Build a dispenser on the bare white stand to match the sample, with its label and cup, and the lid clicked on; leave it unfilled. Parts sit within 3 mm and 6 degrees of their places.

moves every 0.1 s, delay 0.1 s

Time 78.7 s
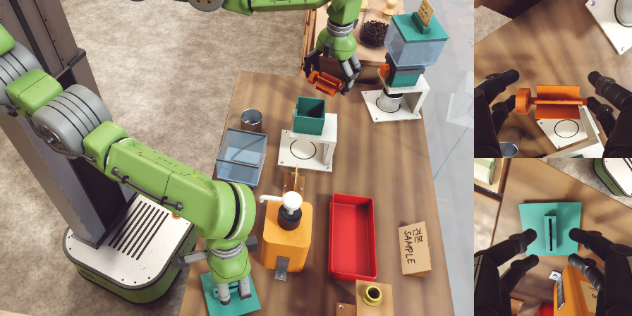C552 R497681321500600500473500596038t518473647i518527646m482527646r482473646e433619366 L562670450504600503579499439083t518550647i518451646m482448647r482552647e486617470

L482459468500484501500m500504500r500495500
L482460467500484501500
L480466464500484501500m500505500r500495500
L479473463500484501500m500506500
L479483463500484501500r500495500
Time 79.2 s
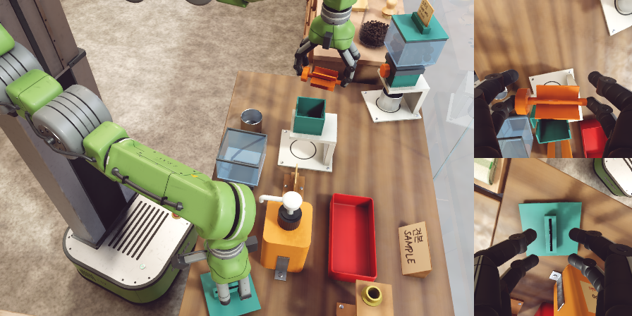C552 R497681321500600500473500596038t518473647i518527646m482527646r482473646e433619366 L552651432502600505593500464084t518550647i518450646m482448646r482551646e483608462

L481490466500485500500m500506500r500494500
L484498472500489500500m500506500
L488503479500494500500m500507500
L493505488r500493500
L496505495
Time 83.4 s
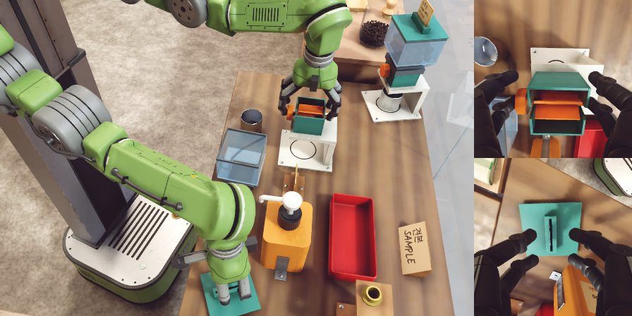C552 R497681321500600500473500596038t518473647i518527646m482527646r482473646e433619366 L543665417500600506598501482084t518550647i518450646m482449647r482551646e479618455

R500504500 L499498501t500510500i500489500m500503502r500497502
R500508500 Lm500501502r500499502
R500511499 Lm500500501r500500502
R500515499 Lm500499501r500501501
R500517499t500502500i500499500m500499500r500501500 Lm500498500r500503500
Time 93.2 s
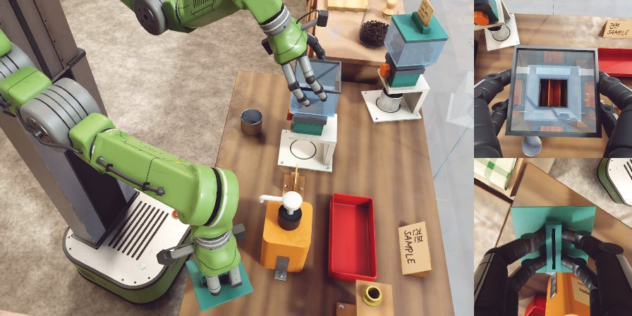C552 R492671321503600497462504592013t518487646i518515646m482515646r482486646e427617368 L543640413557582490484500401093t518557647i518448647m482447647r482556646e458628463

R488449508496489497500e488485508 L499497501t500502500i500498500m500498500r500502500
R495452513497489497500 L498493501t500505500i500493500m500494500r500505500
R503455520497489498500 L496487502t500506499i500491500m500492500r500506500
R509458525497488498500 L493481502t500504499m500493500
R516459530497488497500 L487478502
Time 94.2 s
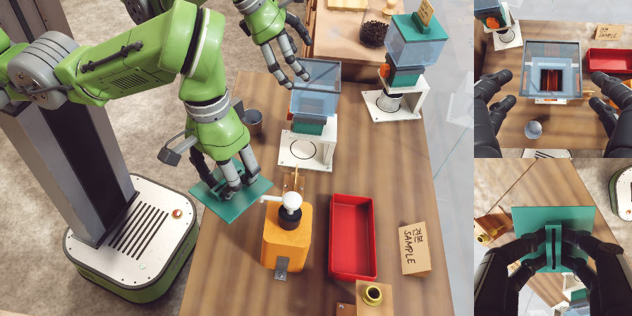C552 R500627342516598490430519569013t518487647i518515646m482515646r482486646e427601378 L531628414562577489483500401090t518551647i518445647m482445647r482555646e450626466

R524482542500489500500 L463525510498500487500t500498500i500505500m500504500r500495500
R526488544500489501500 L470535513499500486500t500502500i500501500m500500499r500498500
R528495546501488502500 L478544516499500486500t500502500i500509500m500507500r500490500
R528500547501488504500 L483549517498500487500t500501500i500502500m500501500r500499500
R527503548501489505500 L485552518498500487500t500499500m500502500r500499500
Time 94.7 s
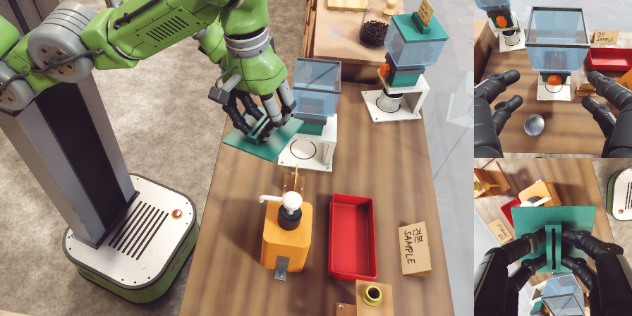C552 R514618364516598493417518554013t518487647i518515646m482515646r482486646e437593384 L515641420579559487483500401081t518550647i518453647m482453647r482546646e432641487

R527503548501489505500 L485552518498500487500t500496500m500499500r500503500
R527503548501489506500 L485551518498500487500
R527503549501489506500e535489520 L485549517498500487500e493502523
R527503548501489506500 L487542514499500489500
R527504547500488506500 L490533511499501491500
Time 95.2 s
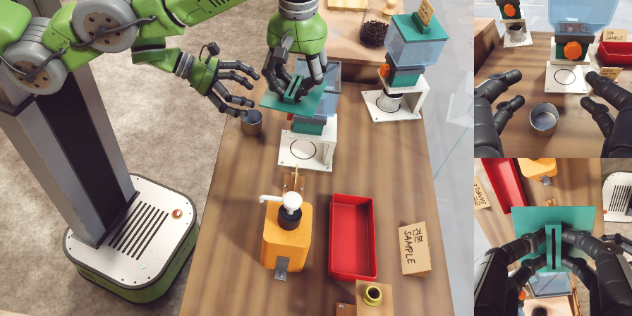C552 R529620388506600497407506536013t518487647i518515646m482515646r482486646e454586394 L508667429591539485484500401076t518546647i518454647m482455647r482545646e423646510

R525504543500488505500 L493523508499500494500
R522505538500489503500 L495514505499500496500
R516506529500493501500 L497506502
R511506521500496500500
R506506512501498499500
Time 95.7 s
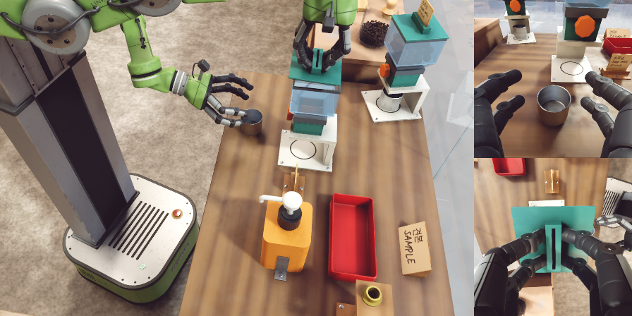C552 R542623409496600497402497518013t518487647i518515646m482515646r482486646e469577404 L506678433594529484483500401076t518546647i518454647m482455647r482545646e423647516

R502506505
R500505500
R499503499
hold
hold
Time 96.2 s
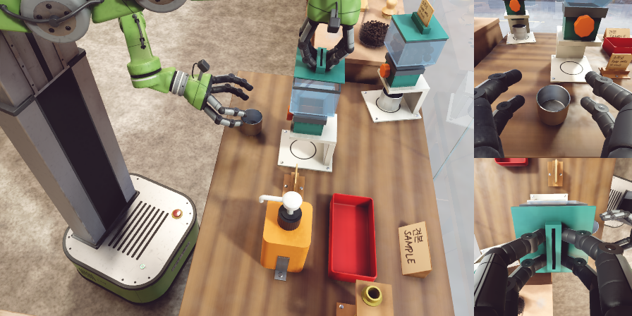C552 R545626413497600497401498516013t518487647i518515646m482515646r482486646e471577406 L506678433594529484483500401076t518546647i518454647m482455647r482545646e423647516

hold
hold
hold
R497499497 L498500498
hold
R497499498
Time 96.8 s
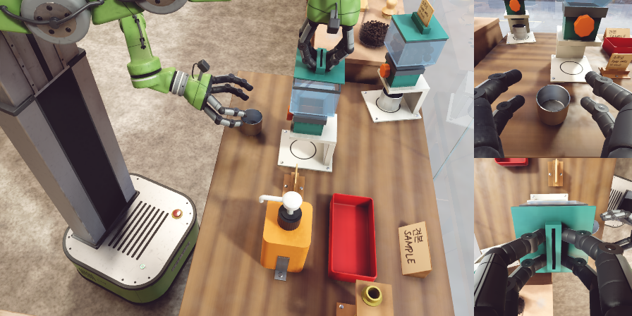C552 R545626413497600497401498516013t518487647i518515646m482515646r482486646e471577406 L506678433594529484483500401076t518546647i518454647m482455647r482545646e423647515

hold
hold
R497500499 L500502499
R497501499 L501506499
R497503499 L503511499
R497505499 L504516499
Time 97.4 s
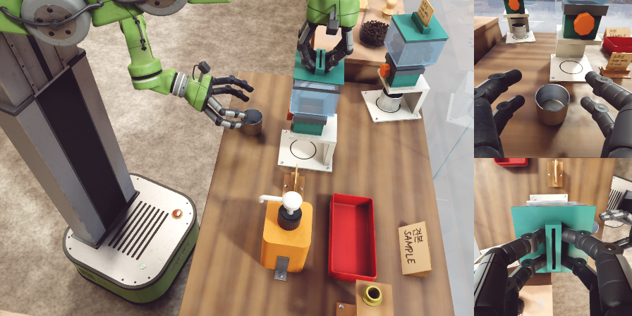C552 R544626413497600497401498516013t518487647i518515646m482515646r482486646e470578406 L506679432594529484483500401076t518546647i518454647m482455647r482545646e423647515

R497505499 L505519498
R498504499 L506521498t500498500i500503500m500503500r500497500
R499502500 L505518498
R499501501 L503515499t500494500i500509500m500509500r500491500
R499500501500500499500 L502509500t500496500i500504500m500504500r500496500
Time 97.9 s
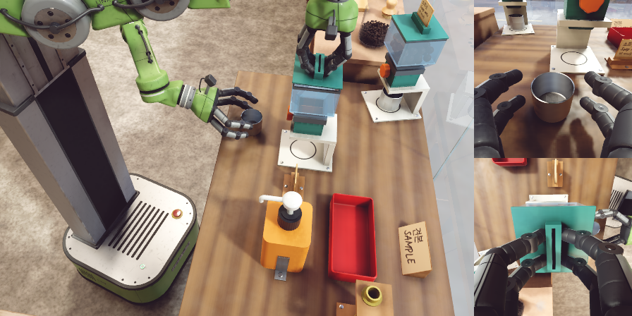C552 R544629412497600497401498516013t518487647i518515646m482515646r482486646e470580406 L509689432594529484483500401073t518545647i518456647m482456647r482544646e423650511

R498501499501500498500 L501505500t500492500i500508500m500508500r500492500
R496502498502500498500 Lt500489500
R495502498502500498500 Lt500490500i500505500m500505500r500495500
R496502498 L498500499t500495500i500505500m500505500r500495500
R498502499 Lt500500499i500505500m500501500r500495500
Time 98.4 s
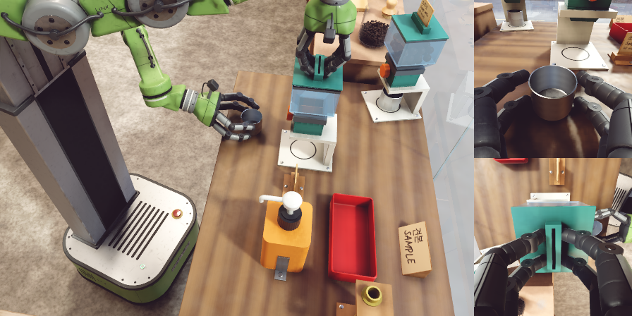C552 R544630413500600499401500516013t518487647i518515646m482515646r482486646e469584405 L510692432594529484483500401053t518533647i518465647m482465647r482535646e423651510

Lt500496499i500505499m500505499
L499499500t500489498i500512498m500513498r500489498
L499497500t500484496i500519495m500521495r500481495
L499495499t500484496i500520495m500521495r500480495
L499493499
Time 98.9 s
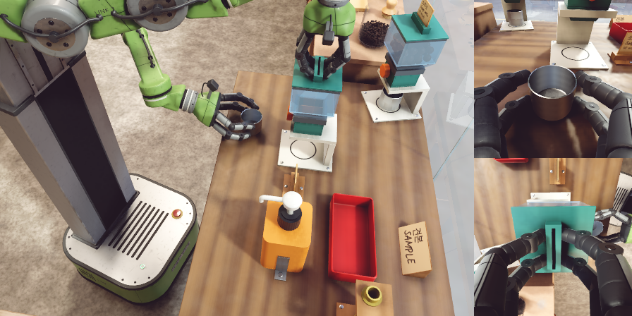C552 R544631412500600499401500516013t518487647i518515646m482515646r482486646e469585405 L510692432594529484483500401049t518532647i518466647m482467647r482532646e423651510

L499493499i500520495r500482495
L499493500
L499494499
L499496499
hold
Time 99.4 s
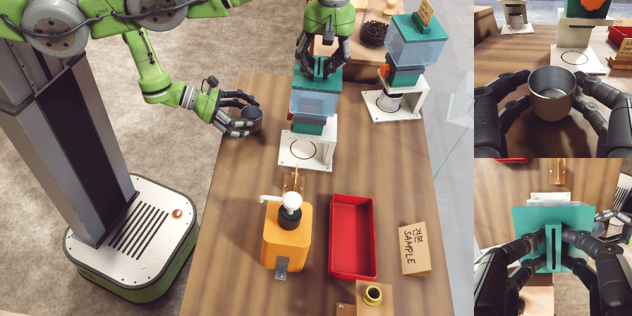C552 R544631412500600499401500516013t518487647i518515646m482515646r482486646e469585405 L510689432594529484483500401049t518531646i518467646m482467647r482531646e422650510

L498499500
hold
R498500499
R498502499
R498505499
R498509499
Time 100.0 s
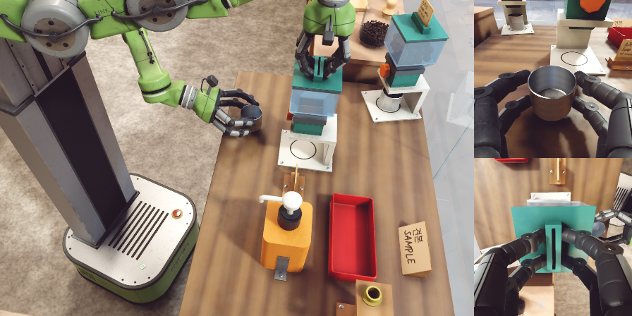C552 R544631412500600499401500516013t518487647i518515646m482515646r482486646e469585405 L510688432594529484483500401049t518531646i518467646m482467647r482531646e422650511

R498512499
R498515499
R498518499t500514494i500480492r500519492
hold
hold
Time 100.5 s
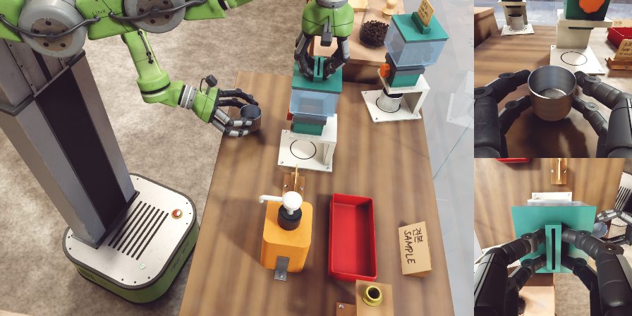C552 R544631412502600499401502516012t519487646i518515646m482515646r482486646e469586405 L510688432594529484483500401049t518531646i518467646m482467647r482531646e422650510

R499513499
R499509499
R499504499
R498500499
R498497499
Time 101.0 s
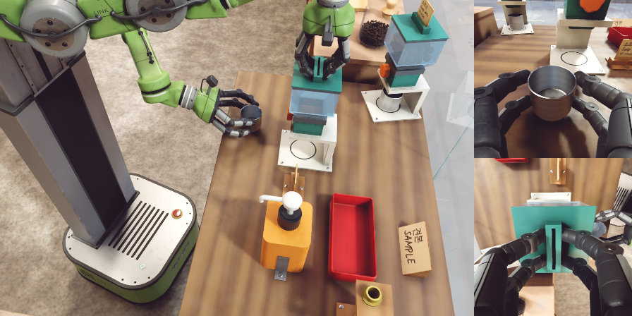C552 R544631412500600499401501516012t519487646i518515646m482515646r482486646e469585405 L510688431594529484483500401049t518531646i518467646m482467647r482531646e422650510

R498495500
hold
R497495500
hold
hold
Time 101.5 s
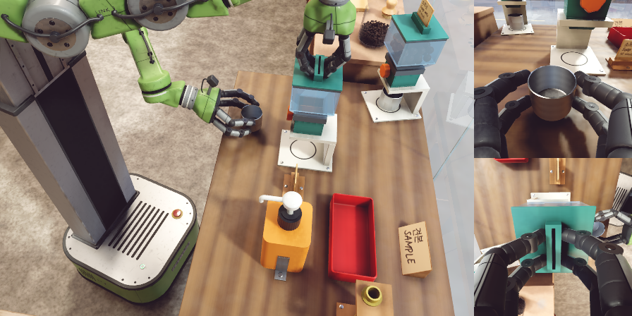C552 R544630412500600499401500516013t519487646i518515646m482515646r482486646e469585405 L510688431594529484483500401049t518531646i518467646m482467647r482531646e422650511

R498499499
R498498499
R498495499
R498494499
R498498499
R497504499
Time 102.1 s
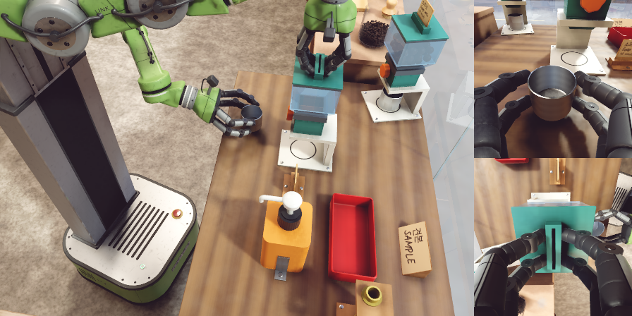C552 R544629412500600499401500516013t519487646i518515646m482515646r482486646e469584405 L510688431594529484483500401049t518531646i518467646m482467647r482531646e422650511

R497509499
R498512499
R498512499
R498516499
R498520499
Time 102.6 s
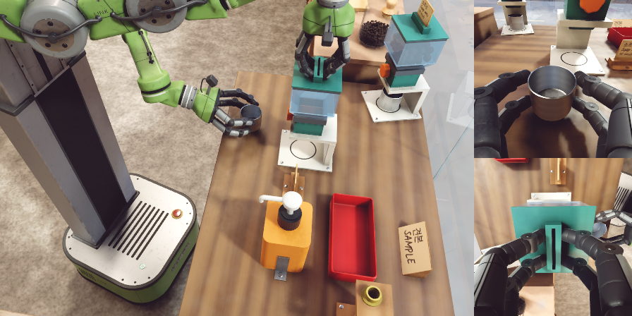C552 R544631412501600499401501516012t519487646i518515646m482515646r482486646e469586405 L510688432594529484483500401049t518531646i518467646m482467647r482531646e422650511

R498522499
R499523499
R499521499
R499516499
R499510499
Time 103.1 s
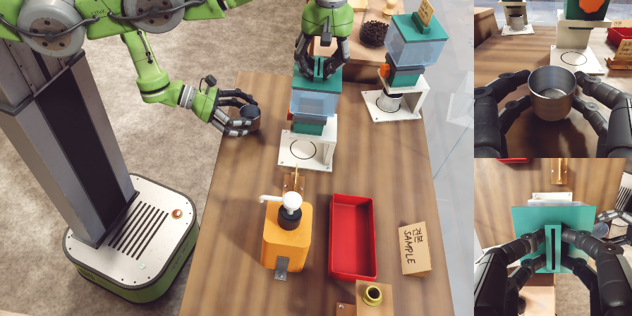C552 R544631412502600499401502516012t519487646i518515646m482515645r482486646e469586405 L509688432594529484483500401049t518531646i518467646m482467647r482531646e422650510

R499504499
R498499499
R498496499
R498495500
R497495500
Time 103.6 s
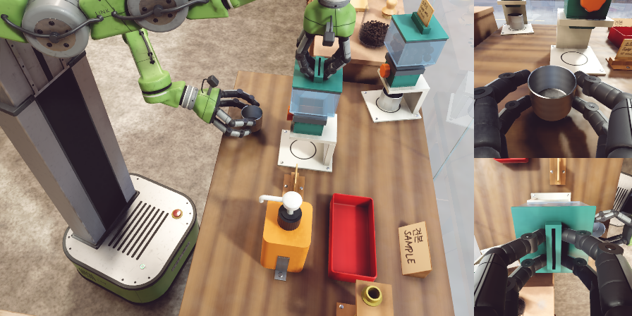C552 R545631412500600499401500516013t519487646i518515646m482515646r482486646e469585405 L511689431594530484483500401049t518531646i518467646m482467647r482531646e422650510

R496496500
hold
hold
hold
R498500499
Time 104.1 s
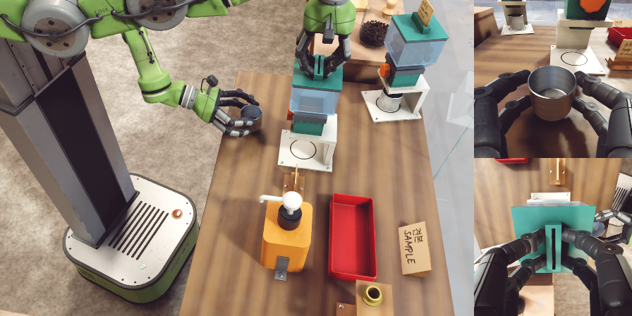C552 R544630412500600499401500516013t519487646i518515646m482515646r482486646e469584405 L510688432594529484483500401049t518531646i518467646m482467647r482531646e422650511

R498501499
R498502499
R498502499t500511496i500485494m500485494r500514494
Rt500504498i500495498m500495498r500505498
R497499499t500499500i500501500m500501500r500499500
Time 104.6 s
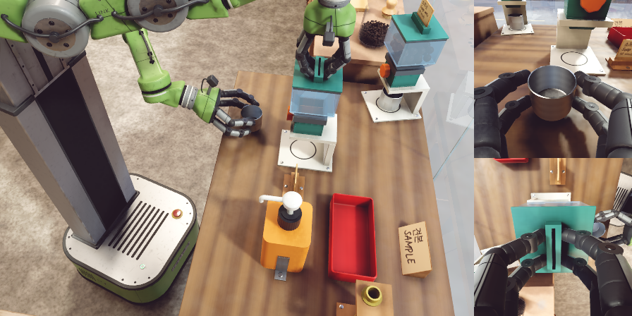C552 R544631412500600499401500516013t519487647i518515646m482515646r482486646e469585405 L510688431594529484483500401049t518531646i518467646m482467647r482531646e422650511

Rt500499500i500501500m500501500r500499500
R498498499t500498500i500501500m500502500r500498500
R498497500t500498500i500502500m500502500r500498500
R498494499t500493500i500505500m500505500r500495500
R497491497t500492500i500508500m500507500r500493500
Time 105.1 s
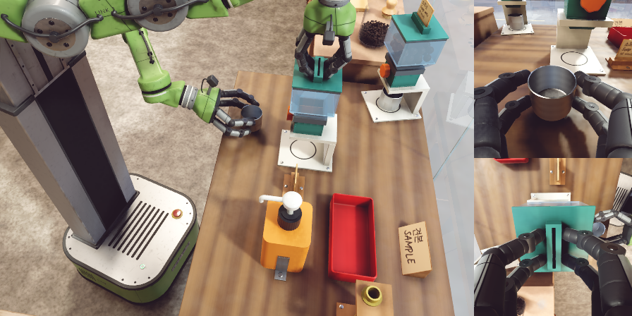C552 R544630412500600499401500516019t519484647i518518647m482518646r482483646e469585405 L510688431594529484483500401049t518531646i518467646m482467647r482531646e422650511

R496488493t500498500i500502500m500502500r500498500
R494487484t500500499r500499500
R492488475t500501500
R489494466501500500500
R487500460
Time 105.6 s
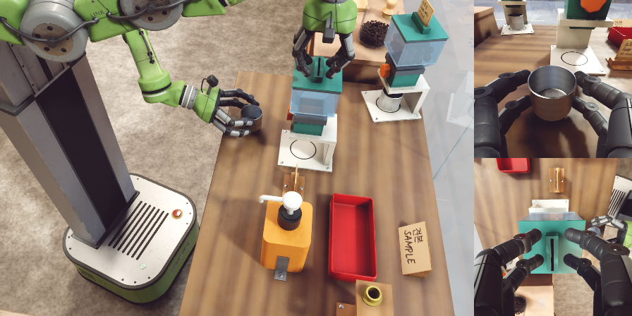C552 R542625405500600499401501516026t519479646i518521647m482521646r482480646e468582402 L510688432594529484483500401049t518531646i518467646m482467647r482531646e422650511

R487512461501500500500
R489522465501500500500
R492535474502500501500
R494544483 L500499500
R496552489501501500500 L503499498
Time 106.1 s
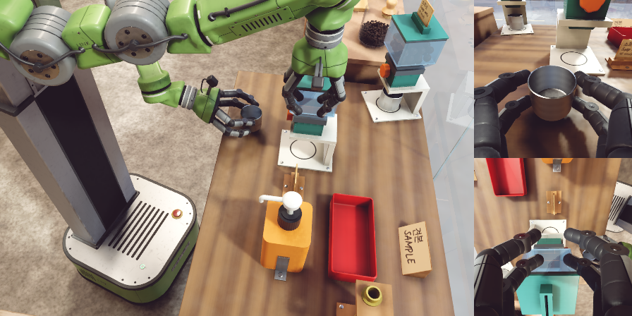C552 R537636388500600502401500516027t519479647i518521647m482521646r482480646e463592392 L510688431594529484483500401049t518531646i518467646m482467647r482531646e422650511

R497554492501501500500 L507499494
R497554493 L513499488
R496552493501500500500 L520498482
R497545494 L527499478
R497536495501500499500 L531498475
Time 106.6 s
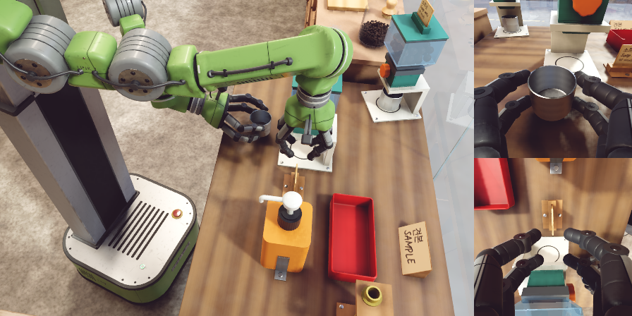C552 R536664384499600504401499517027t519479647i518521647m482521646r482480646e460610389 L517688426594529484483500401049t518531646i518467646m482467647r482531646e423652504

R498524497 L529498476
R498515498 L524498480
R499506499 L516499486
L510498492
L504499496
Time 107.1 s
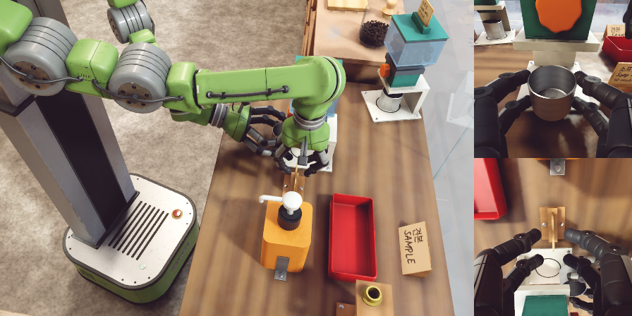C552 R536674383500600505401499517027t519479647i518521647m482521646r482480646e459616389 L530688415594529484483500401049t518531646i518467646m482467647r482531646e430655490

L500499499
hold
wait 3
R499499501
hold
hold
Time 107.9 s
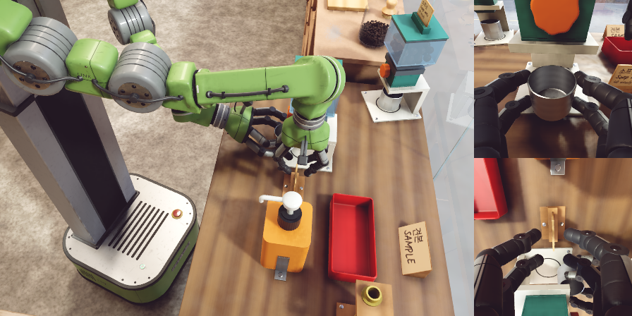C552 R536674383500600505401499517027t519479647i518521647m482521646r482480646e459616389 L531688414594529484483500401049t518531646i518467646m482467647r482531646e431655489

hold
L501500499501500500500
L504501499
R499499500 L509501498
L513502498
L516502498
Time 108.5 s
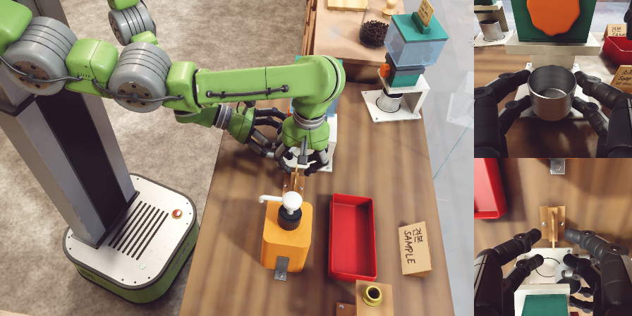C552 R536674383500600505401499517027t519479647i518521647m482521646r482480646e459616389 L533688414594530484483501401049t518531646i518467646m482467647r482531646e431655487

L517502498
L515501498
L513501498
L509499498
L505500499
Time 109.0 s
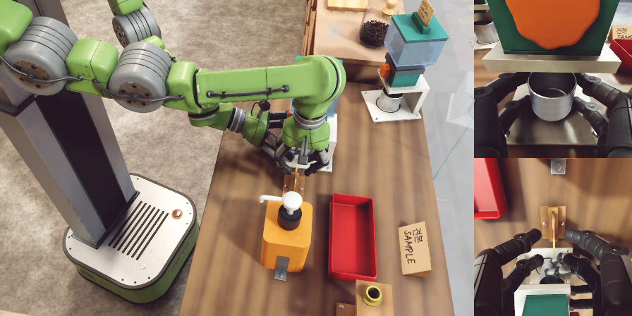C552 R536674383500600505401499517027t519479647i518521647m482521646r482480646e459616389 L542690412594530484483501401049t518531646i518467646m482467647r482531646e435655482

hold
hold
hold
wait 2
L499501500
L499502500t500489498i500516496m500516496r500487497
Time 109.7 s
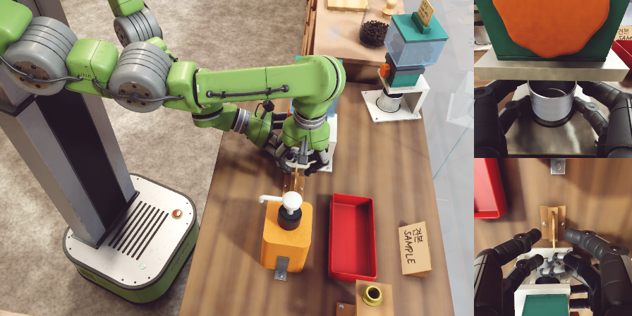C552 R536673383500600505401499517027t519479647i518521647m482521646r482480646e459616389 L543690412594530484483501401049t518531646i518467646m482467647r482531646e436655481

Lt500496499i500505499m500506499r500495499
L499500501t500501500i500499500m500499500r500501500
L499499501t500501500i500499500r500501500
Lt500502500i500498500m500498500r500502500
R499502500 Lt500502500i500498500m500498500r500502500
R498505500 L498499500t500506500i500494500m500494500r500506500
